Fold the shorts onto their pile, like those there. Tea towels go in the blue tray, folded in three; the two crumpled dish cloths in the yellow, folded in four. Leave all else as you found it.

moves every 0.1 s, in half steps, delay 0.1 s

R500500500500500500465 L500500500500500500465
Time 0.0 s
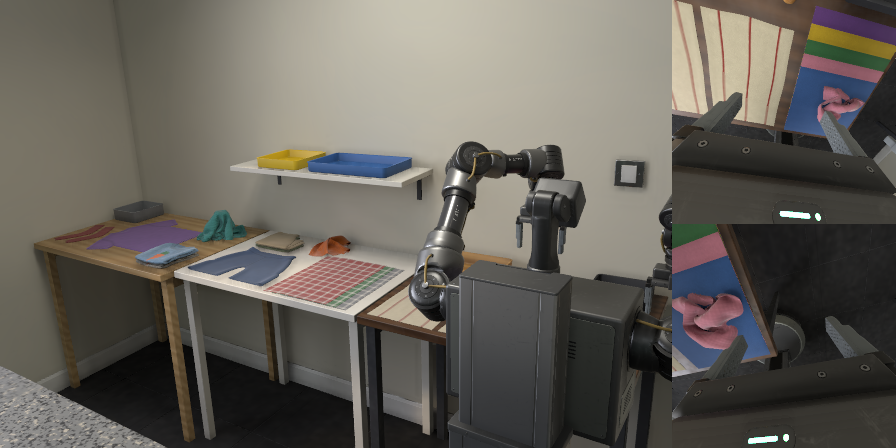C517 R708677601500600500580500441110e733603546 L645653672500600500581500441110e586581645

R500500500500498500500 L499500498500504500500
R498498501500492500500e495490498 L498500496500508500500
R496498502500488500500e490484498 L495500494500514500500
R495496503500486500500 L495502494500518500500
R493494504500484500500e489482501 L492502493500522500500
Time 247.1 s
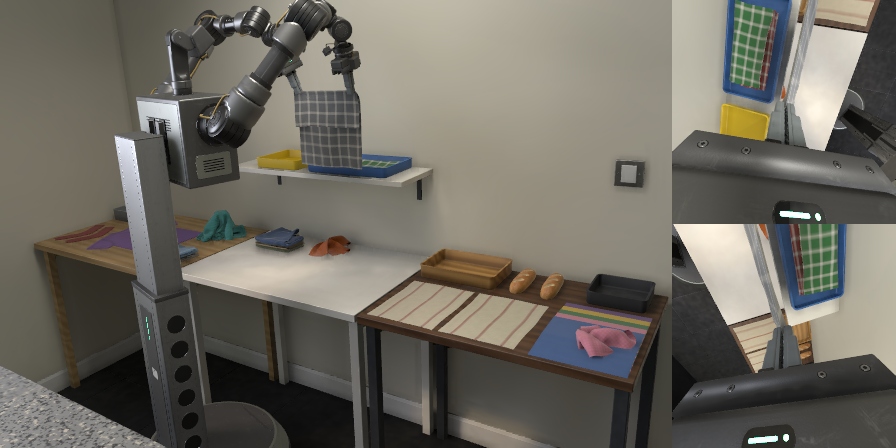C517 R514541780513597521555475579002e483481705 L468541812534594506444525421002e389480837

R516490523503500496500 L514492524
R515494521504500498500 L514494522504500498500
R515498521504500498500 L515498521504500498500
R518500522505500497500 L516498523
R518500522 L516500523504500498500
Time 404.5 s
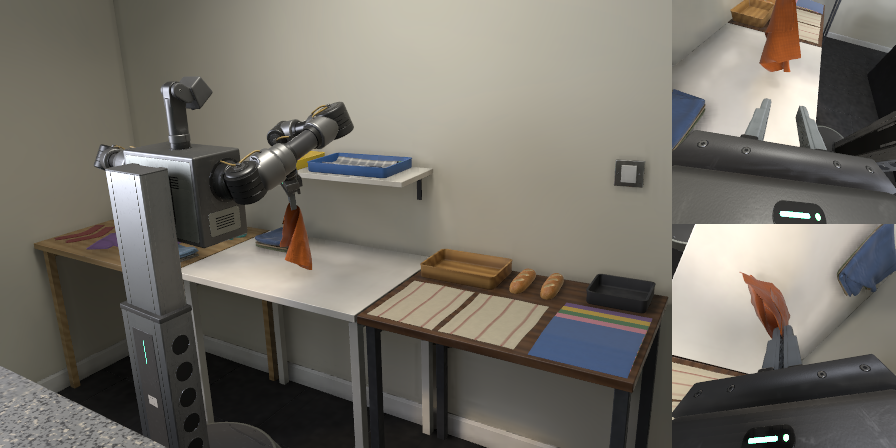C517 R456642789504596529469474591003e499558734 L390655814579547461453507412036e277595833

R489458492494530514500e491452482
R489452492494532514500e491454482
R490450494495532516500e497468481
R490448494494534519500e500476482
R491448496494536519500
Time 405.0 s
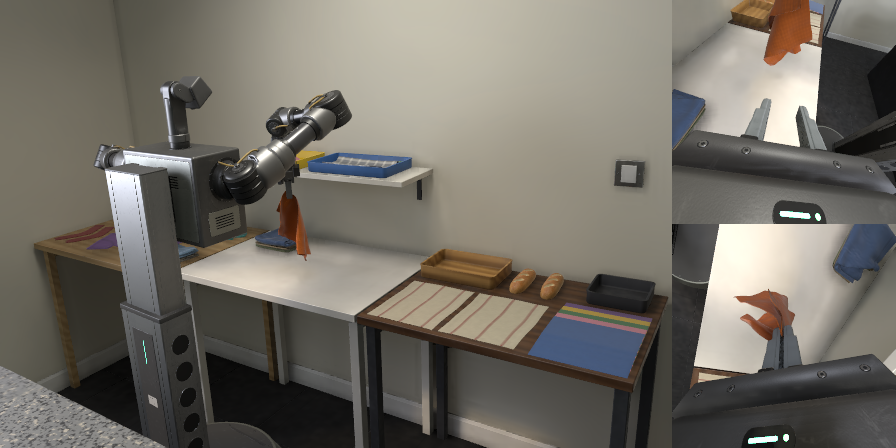C517 R453630787498597524497476597003e498549730 L390655814579547461453507412036e277595833

R491450496495534516500
R491452496496532513500
R491456496496528513500
R492462497496526513500
R495470498496520511500
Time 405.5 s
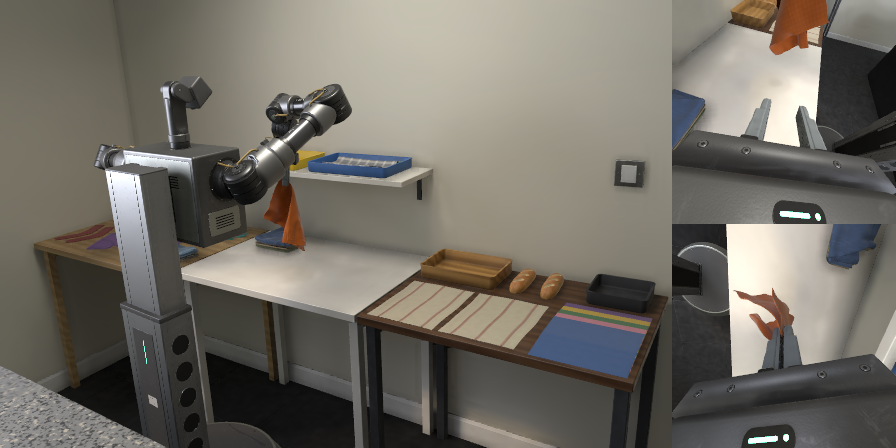C517 R451619786492597521527481595003e498544726 L390655814579547461453507412036e277595833

R496478497497516508500
R499486498
hold
hold
hold
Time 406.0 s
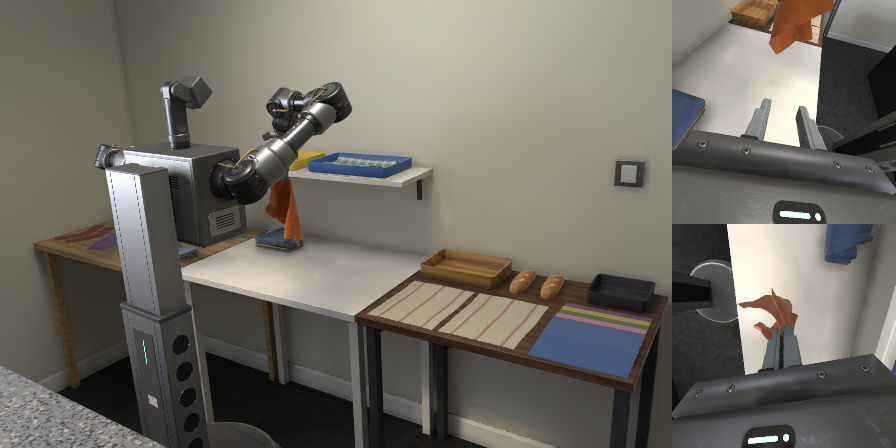C517 R450614786489597521536484592003e498543724 L390655814579547461453507412036e277595833

hold
hold
hold
hold
R502502499
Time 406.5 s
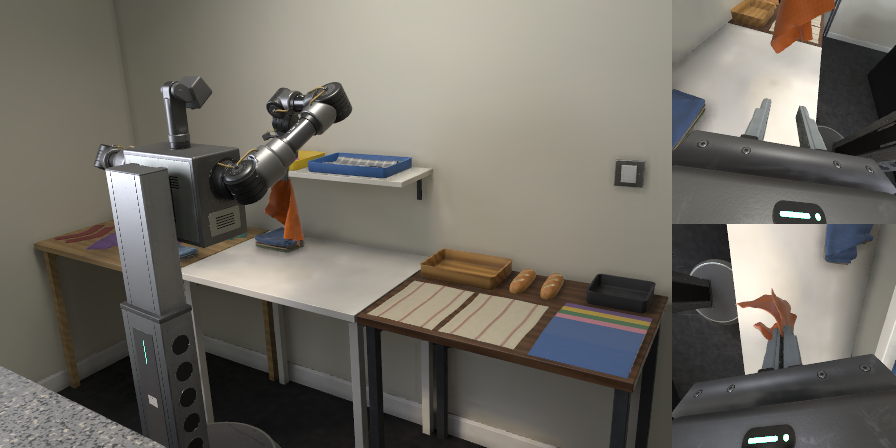C517 R450615786489597521536484592003e498543724 L390655814579547461453507412036e277595833

hold
hold
hold
hold
hold
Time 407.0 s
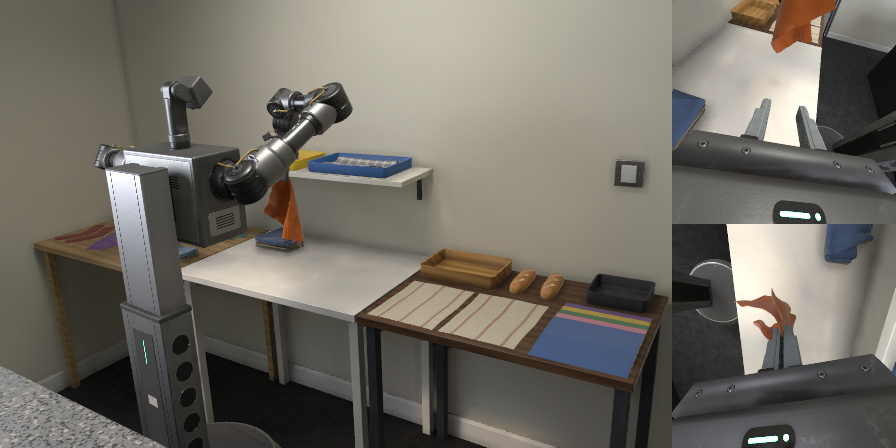C517 R450615786489597521536484592003e498543724 L390655814579547461453507412036e277595833

hold
hold
hold
hold
hold
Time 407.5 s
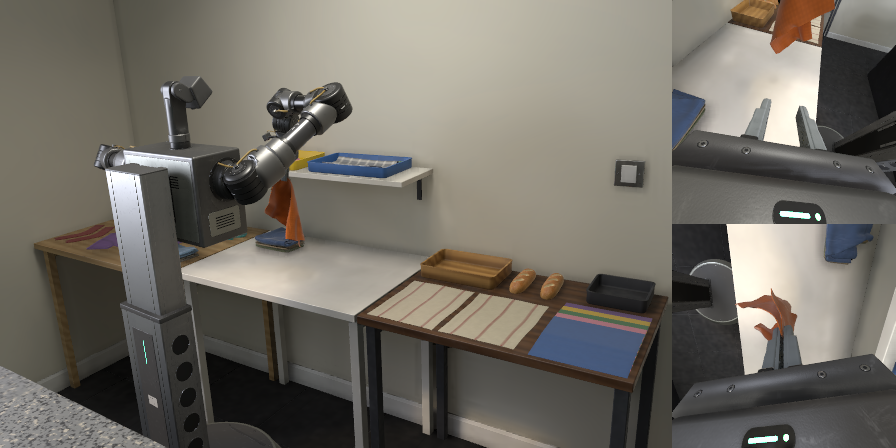C517 R450615786489597521536484592003e498543724 L390655814579547461453507412036e277595833

hold
hold
hold
hold
hold
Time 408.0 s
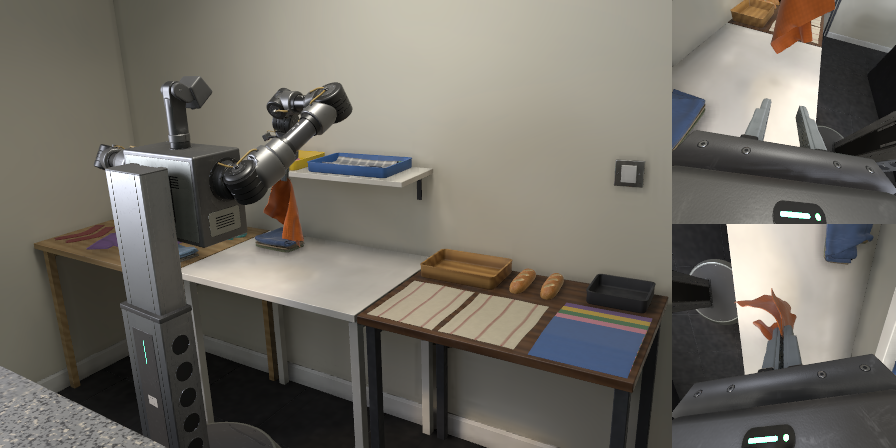C517 R450615786489597521536484592003e498543724 L390655814579547461453507412036e277595833

hold
hold
hold
hold
hold
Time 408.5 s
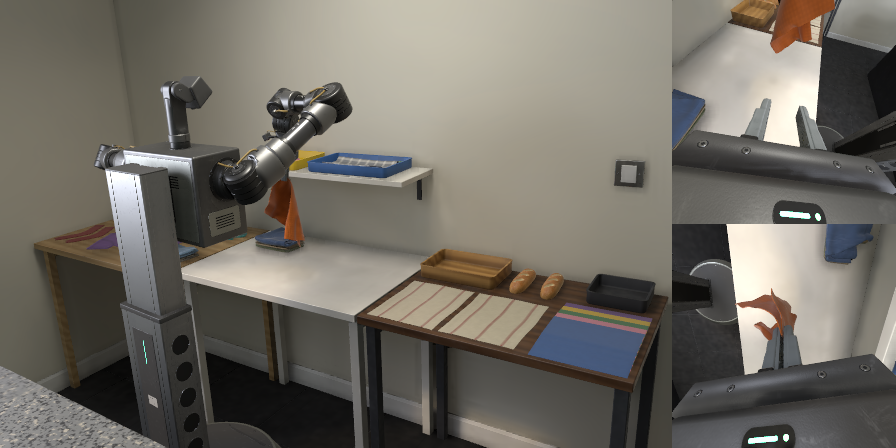C517 R450615786489597521536484592003e498543724 L390655814579547461453507412036e277595833

hold
hold
R501500502500506500500 L506498499500498500500
R502504504500510500500 L512496496500496500500
R504506504500516500500e494494501 L519496493499494498500
R507508505500518500500e491490500 L523494493499492498500
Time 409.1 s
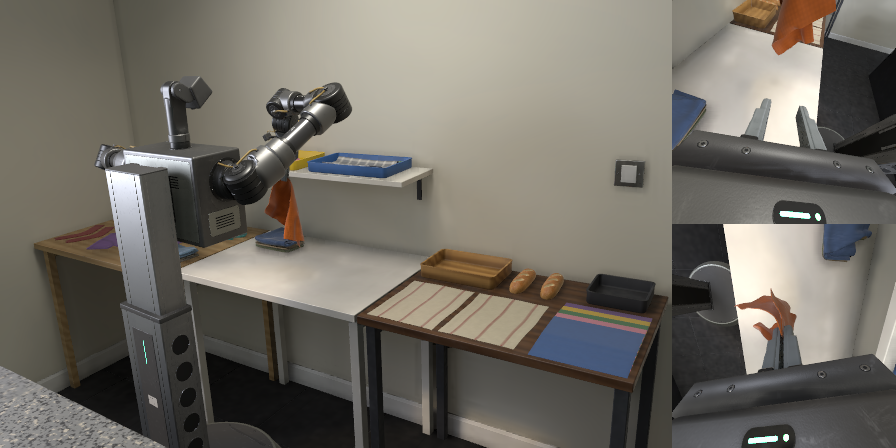C517 R451615786490597521540484590003e498543725 L392654814580547462454507411036e278595833

R508508507500522500500e488484499 L525492492497492499500
R506510508500524500500e490490503 L529492492497490499500
R509510509500526500500e492496506 L531492491497490499500
R509512509500528500500 L535492489497488499500
R512512510500530500500 L538490490499488498500
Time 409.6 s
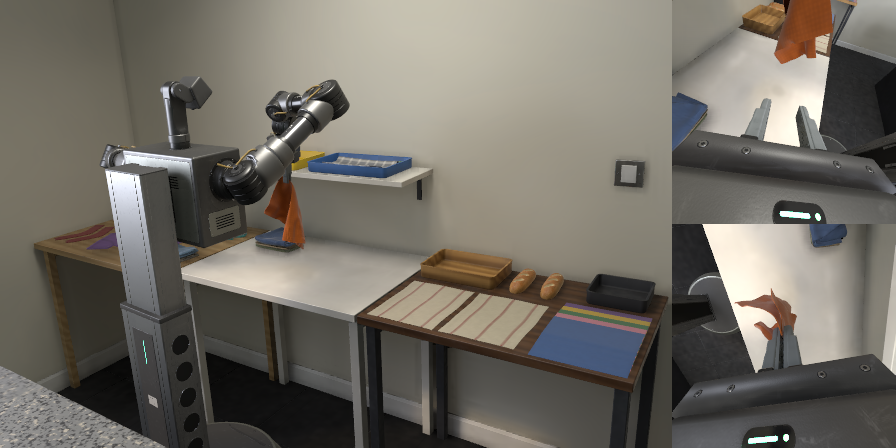C517 R453618788494597523557484581003e496541725 L399652812583545468462505408036e282596836

R510514511500532500500 L539492489499486498500
R512512510500532500500 L539490489496486497500
R510514511500532500500 L539490489496486497500
R510514511500534500500e485494510 L539490489496486497500
R510514511500534500500e479484508 L539490489497488499500
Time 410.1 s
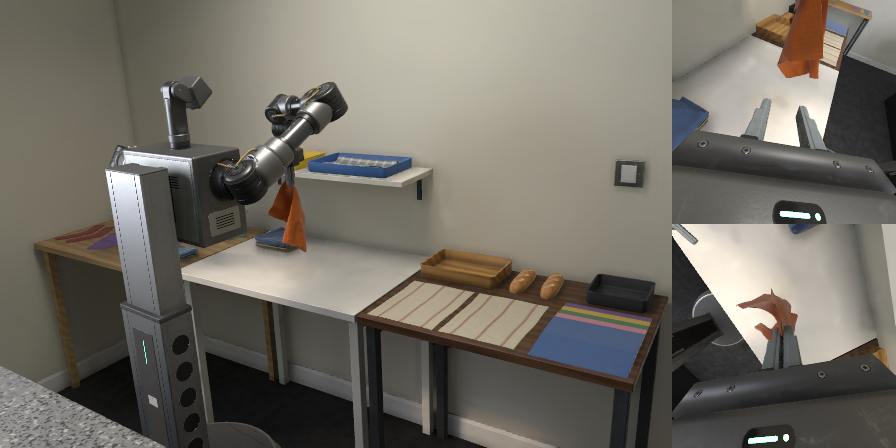C517 R455621791500597523576485563003e494543728 L408650809587543477472504404036e290598840

R512512510500532500500e481486507 L538490490497488499500
R512512510500530500500 L537490488499488498500
R511512508500530500500 L535492489499486498500
R511512508500530500500 L535492489497488499500e546508515
R509510509502526499500 L531492491497488499500e543504514
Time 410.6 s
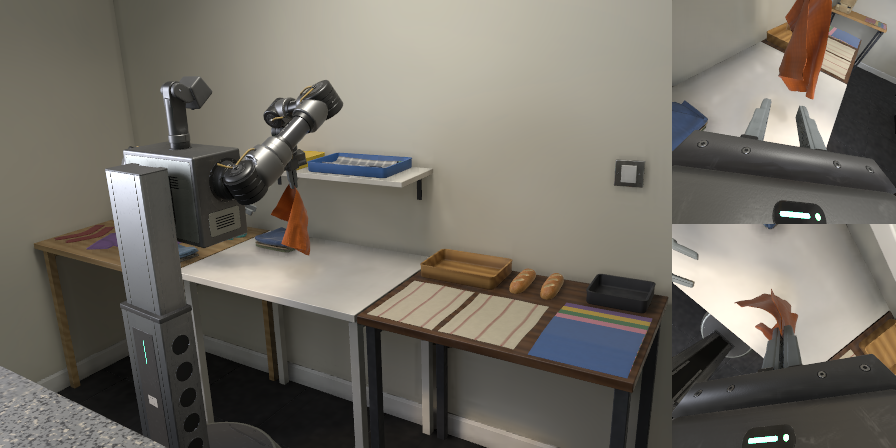C517 R458624793506597522590485540003e491542731 L418648807590542486483502401036e300600844

R508510507502524499500 L529492490497490499500e542504512
R505508506500522500500 L525492492499492498500e536508509
R504508504500520500500e486494507 L521494494499492498500e530506507
R504506504500516500500e484488504 L518496495499494498500
R504504503500512500500 L514496497499496498500
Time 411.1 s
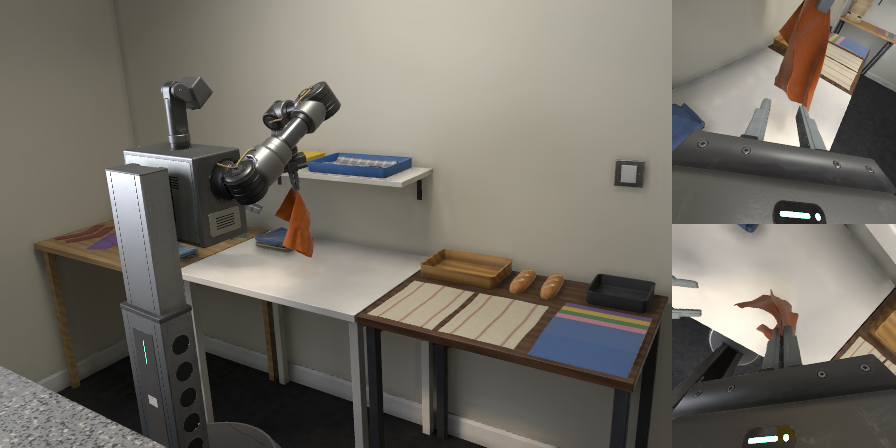C517 R460627795511597521596485522003e488543734 L424647805591541492491501400036e309602847

R503502501 L508498498500498500500
L504498500500498500500
hold
hold
L499500498
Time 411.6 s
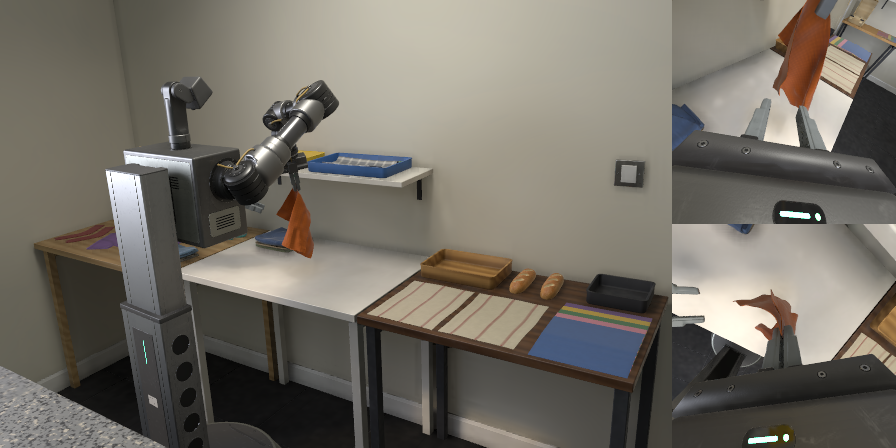C517 R460627795511597520597485518003e487542734 L426646805591540493493500400036e312602848

hold
hold
hold
L501500497
hold
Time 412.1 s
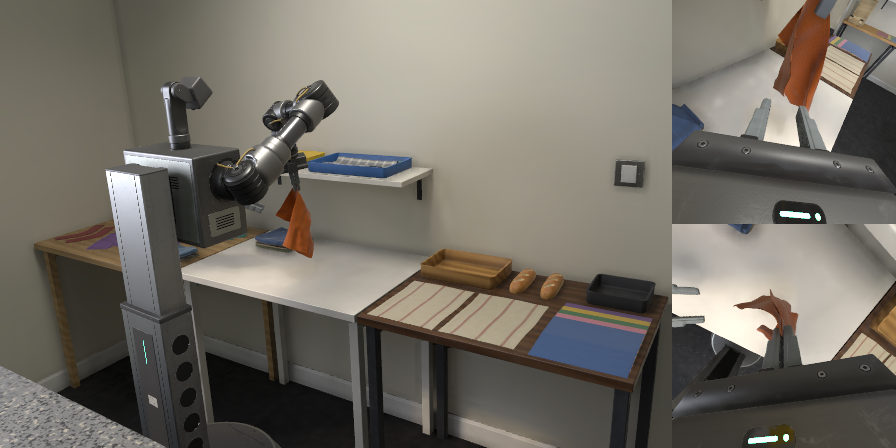C517 R460627795511597520597485518003e487542734 L426646804591540493493500400036e312602848

hold
hold
hold
hold
hold
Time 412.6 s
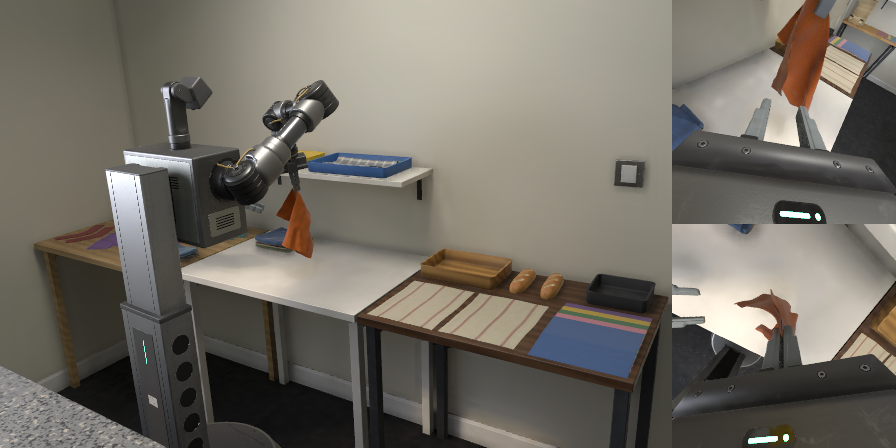C517 R460627795511597520597485518003e487542734 L426646804591540493493500400036e312602848

hold
hold
hold
hold
hold
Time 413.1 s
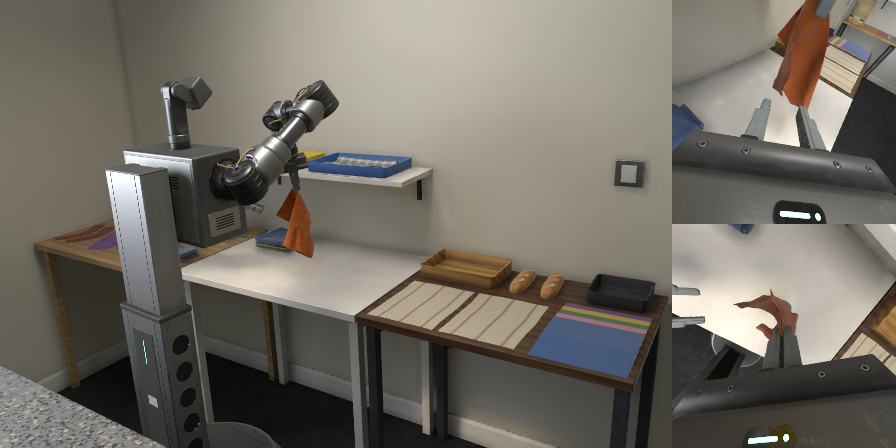C517 R460627795511597520597485518003e487542734 L426646804591540493493500400036e312602848

hold
hold
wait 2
L509504500500500500490
L520508499
L533514499
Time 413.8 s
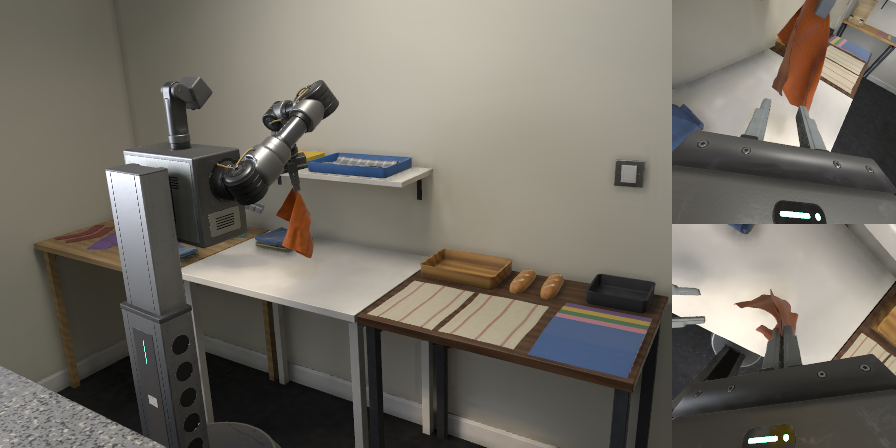C517 R460627795512597520597485518003e487542734 L426646804591540493493500400036e313602848

L540516500
L547518499
L547518499
L546518497
L542516499
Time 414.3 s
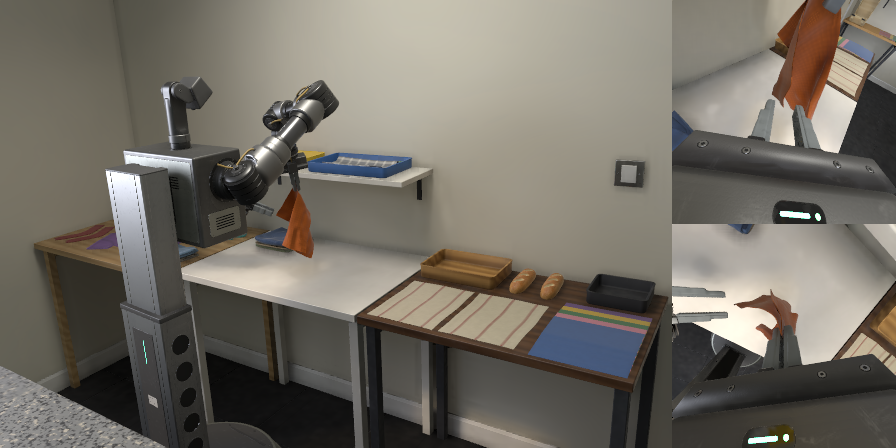C517 R460627795512597520597485518003e487542734 L436650804591540493492500400026e324606849

L535512498
L524508499
L513504500
L504502500
hold
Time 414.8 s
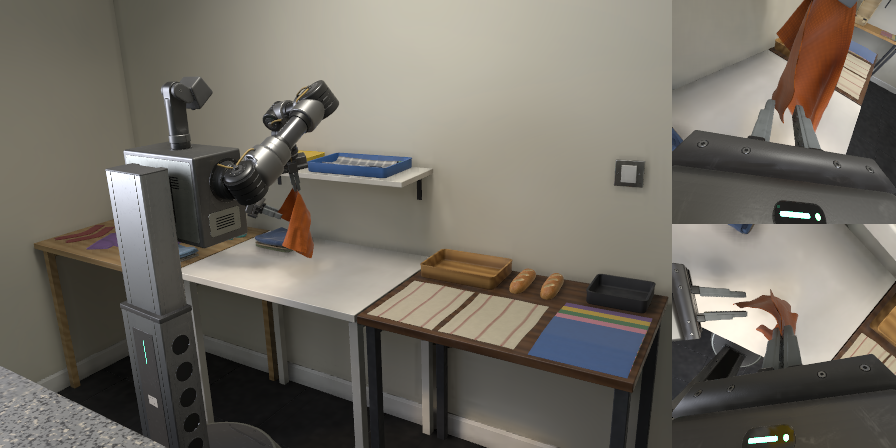C517 R460627795511597520597485518003e487542734 L443653804591540493493500400026e332608849

hold
L500500500500500500474
hold
hold
hold
hold
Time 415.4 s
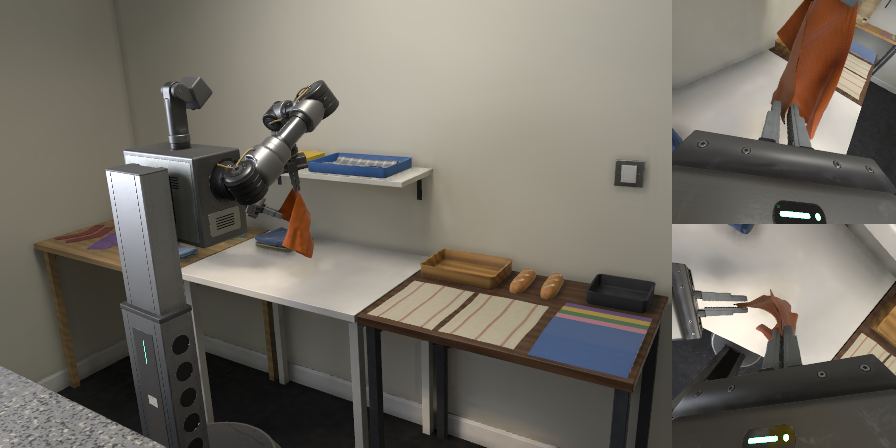C517 R460627795511597520597485518003e487542734 L444653804591540493493500400003e332608849

hold
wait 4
R500494500e496486500 L500494500e505486502
R500482500e496476500 L500482500e505474502
R499466498e496464500 L500466500e503462501
R499454498e497458499 L499456498e500456500
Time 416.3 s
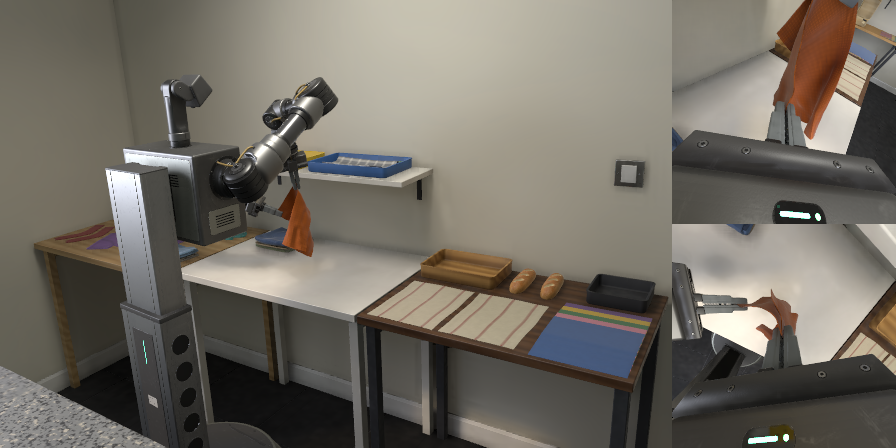C517 R460625795511597520597485518003e487539734 L444651804591540493493500400002e332606849

R499444498e496450497 L499444498e501448502
R500448500e499452498 L499448498e501450502
R500452500e500454500 L500452500e500454500
R500458500e501456502 L500456500e500458500
R500454500e501454502 L502454499e500454500
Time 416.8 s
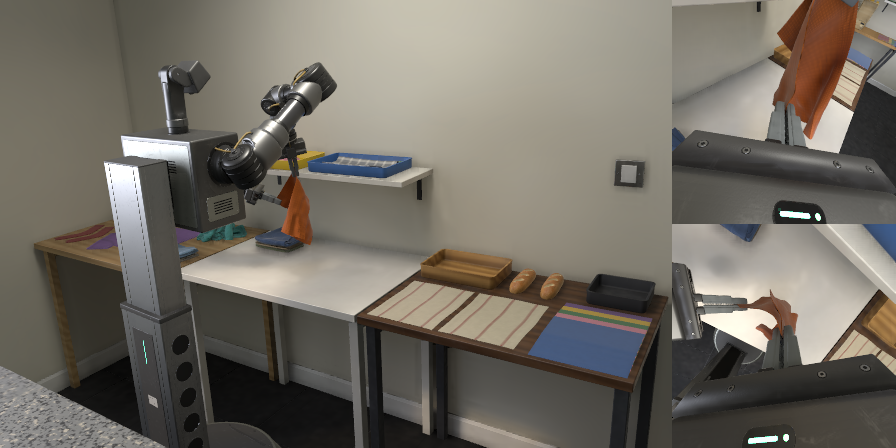C517 R460613795512597520597485518003e486528734 L443639804591540493493500400002e332594850

R500452500e500452500 L500452500e500452500
R499452498e498454501 L499452498e500452500
R499454498e498454501 L499454498e500454500
R500454500e500454500 L500454500e500454500
R500454500e500454500 L500456500e500456500
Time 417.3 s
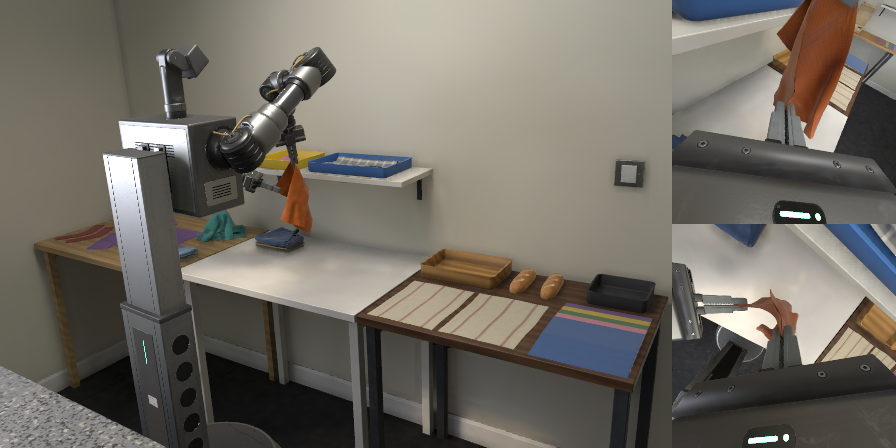C517 R460601795512597520597485518003e486517734 L443627804591540493493500400002e332583850

R500456500e500456500 L500456500e500456500
R500456500e500456500 L500456500e500456500
R502462499e501460502 L500460500e500460500
R502470499e503466505 L500470500e499470498
Le503486496
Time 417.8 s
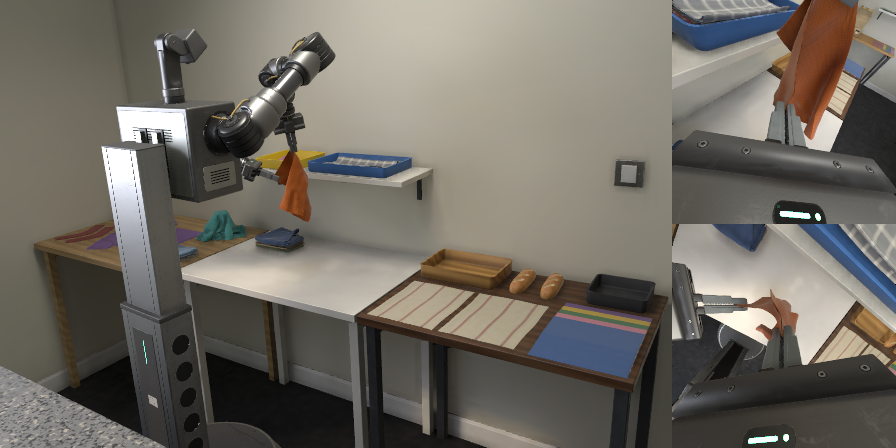C517 R460591795512597520597485518003e486506734 L443617804591540493493500400002e332572850

R500496500 L502496499
hold
hold
hold
hold
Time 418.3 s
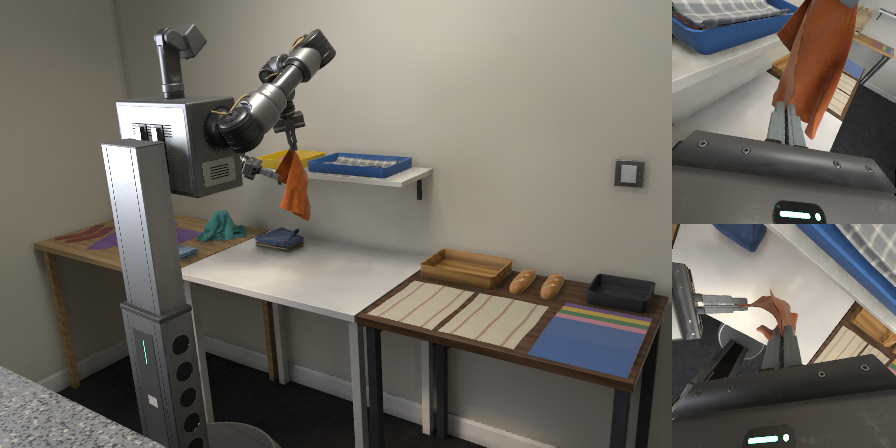C517 R460590795511597520597485518003e487504734 L444616804591540493493500400002e332570849

hold
R500500500500500500510 L500498500499500503500
R500500500500500500511 L500498500
R500502500 L500496500
R499504498500500500506 L499496498501502502500
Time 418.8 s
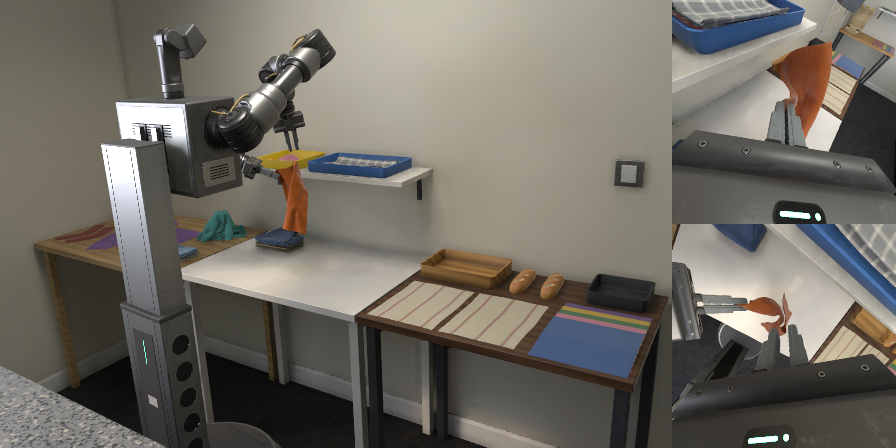C517 R460590795511597520597485518014e487504734 L444616804591541493492500400002e333569850

R499506498 L500494500502502504500
R499506498500500500505 L500494500500502504500
R500504500 L500494500500502504500
R500504500500500500506 L500494500501502506500
L500492500501504506500
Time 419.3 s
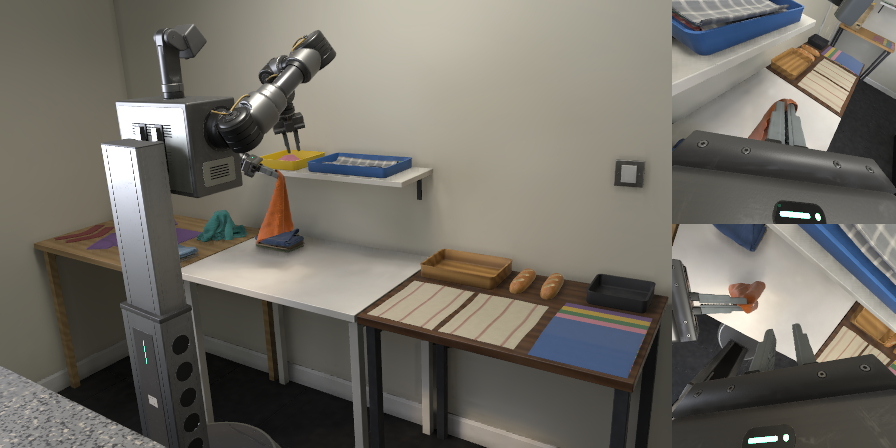C517 R460591795511597520597485518030e487504735 L444615804589544492491500400002e334565850

R502502499500500500505 L499492498502504508500
R506496495502498504500 L497488499505506509500
R512492487504494507500 L497486499505510511500
R520484478505488515500 L497482499510514515500
R528480472506482521500 L496480500512518519500
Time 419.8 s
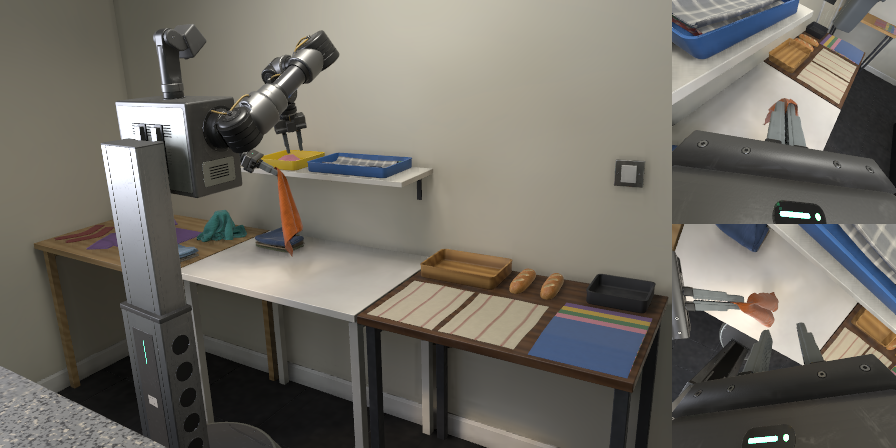C517 R461591794508597522597487521036e490505733 L443612804585551488485502401002e336557851

R537476466508480525500 L493478499515520521500
R537476463509478527500 L493478499516522523500
R531478464508480525500 L493478499517522525500
R527484469509482522500 L492480502516522523500
R522492473511484517500e544522433 L492482502517522516500
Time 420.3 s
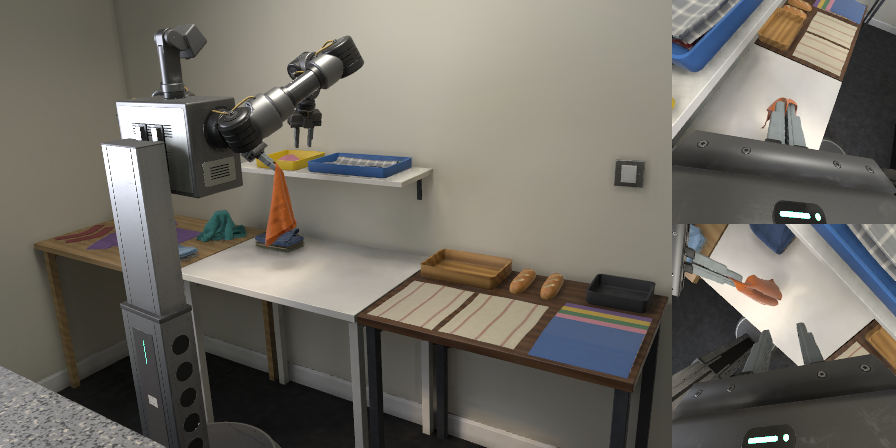C517 R469585786484595528593505537036e507509714 L441607804572567482467510406002e341539849

R519500475513486512500 L494484501517522512500
R517504476515488508500 L496484497518522509500
R514508475514490506500 L498486496519522506500
R515512472514490506500 L499486494519524506500
R514516470514490506500 L499486494519524506500
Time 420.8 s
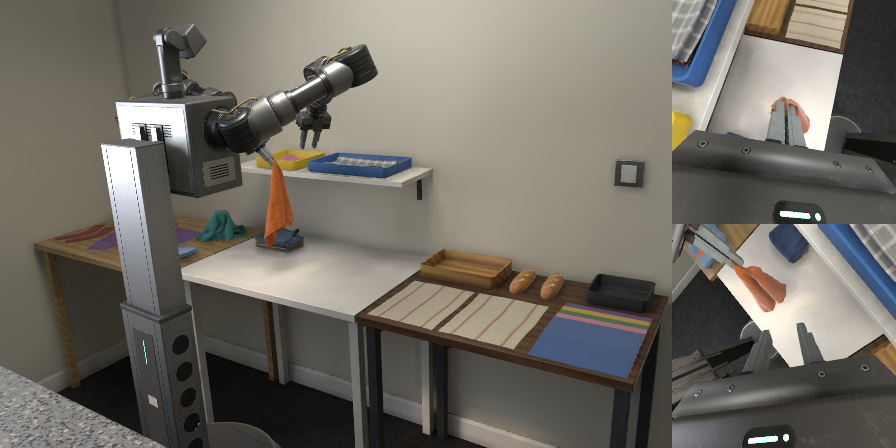C517 R474586780472589536588508547036e517516699 L440603804562576481449520416002e346528846

R511520470514490506500 L499486494520524508500e523462484
R509520469512492505500 L498486492519522506500e524460481
R508522467512492505500 L498486492519522506500
R506524468512492505500 L498488492519524506500
R504528469512492505500 L498488492519524506500
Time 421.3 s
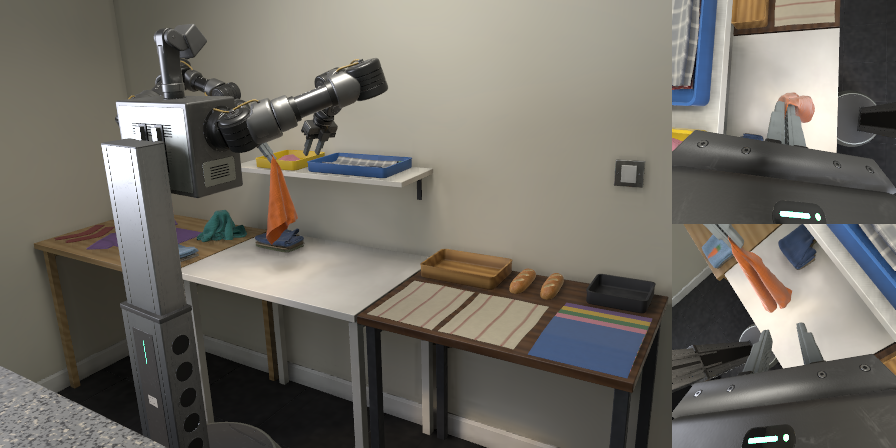C517 R476591772465583543583507555036e523524685 L440600802554582482433529432002e351519843

R503528471512492505500 L498490492520522508500
R501530470512492505500 L499490494519522506500
R499530471512490505500 L498490492519522506500
R495530473512490505500 L498490492519522506500
R495530476512492505500 L498490492518522509500
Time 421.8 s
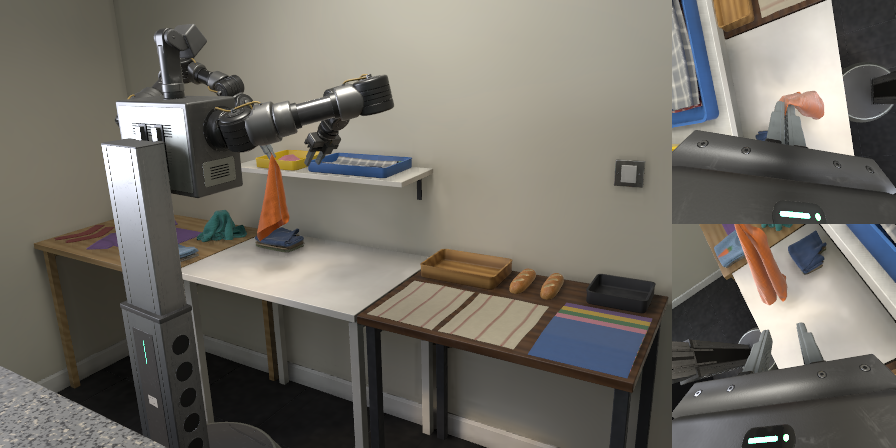C517 R477598765458577548579504562036e527535674 L440597800546588486420534452002e357512838

R492530479514492506500 L500492496517522507500
R489530483514492506500 L500492496517524507500
R487532484513494507500 L500494496519524506500e524470472
R486534485513498509500 L500494496520524508500
R483538484515500512500e498542465 L500494496521524510500
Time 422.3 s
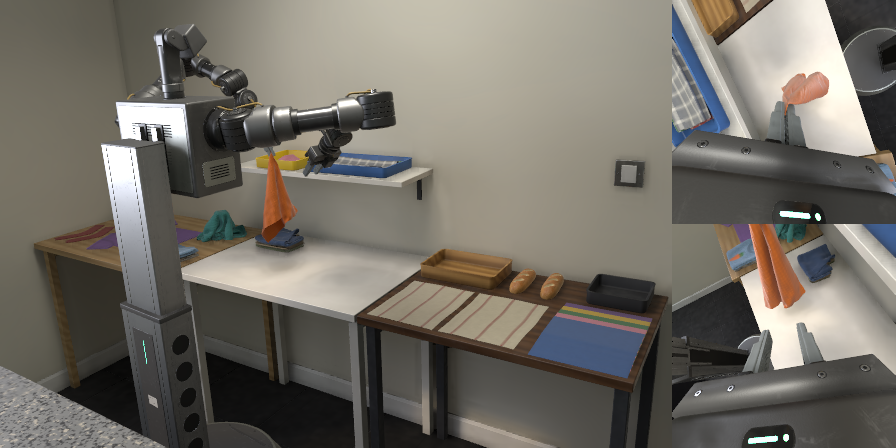C517 R474606760451569553575501566036e528544665 L440596799538592492410535474002e363506832

R481542485517500512500e497544468 L500492496521526510500
R481546485517500512500e496546471 L502492495521526510500
R479550486518500513500 L501494497521526510500
R479552486518500513500 L501496497519526511500
R479552486517500512500 L501494497519526511500
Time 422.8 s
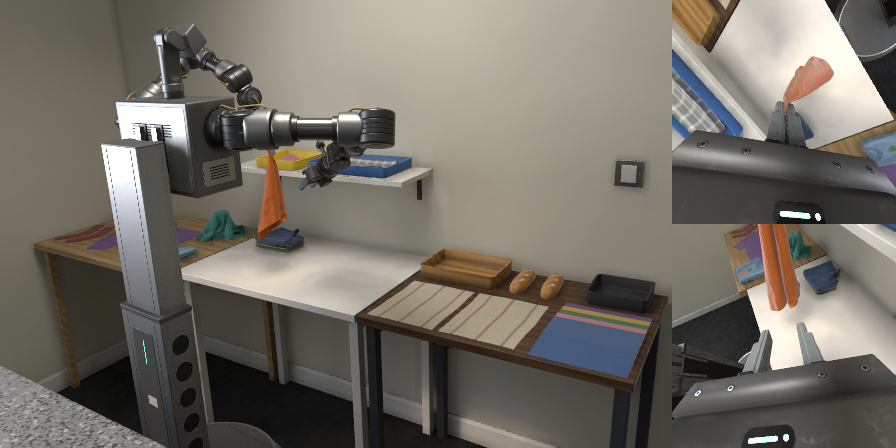C517 R470617757444555562575500567036e527556657 L440594798529596501404529500002e370499824

R482550487517500512500 L502494495518526509500
R482550487517500512500 L502494495520526508500
R482548487516500510500 L501494497518524509500
R481544489513500509500 L501496497517522507500
R484538490512500510500 L502496499514518506500
